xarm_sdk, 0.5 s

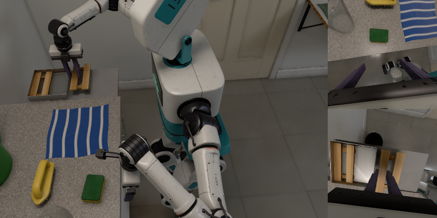R 483 -287 57, 0 0 -100, -99 11 0, 29. L 307 302 115, 14 -19 -97, -12 -98 18, 128. Base. Camera 267 755 1021, -12 -61 -78, -98 20 -1
right.set_servo_cartesian([483.5, -287.3, 57.5, -179.7, -0.1, -96.2])
right.set_gripper_position(193)
left.set_servo_cartesian([306.7, 301.6, 114.6, 169.7, -9.5, -5.1])
left.set_gripper_position(850)
base.move(0.0, 0.0, 0.0)

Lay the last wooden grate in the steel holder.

right.set_servo_cartesian([571.4, -297.4, 72.3, -179.8, -0.1, -96.2])
right.set_gripper_position(128)
left.set_servo_cartesian([306.8, 301.6, 114.5, 169.7, -9.5, -5.1])
base.move(-0.1, 0.0, 0.0)
